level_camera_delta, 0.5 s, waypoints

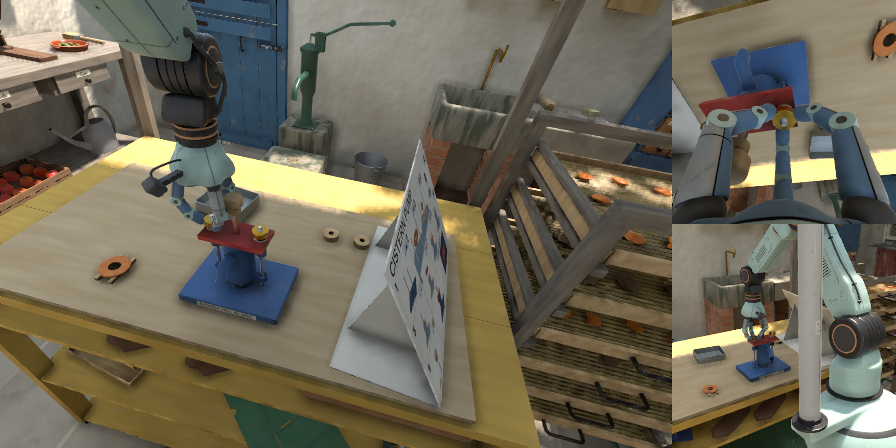R -179 366 432, 0 100 0, -60 0 80, 22, tips 0 -19 144, 14 12 145, -18 8 145. Base. Camera 547, 7 63 77, 99 -11 0

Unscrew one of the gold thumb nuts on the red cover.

R499499499500508500486t500505498i495491496m511500496 B500500500
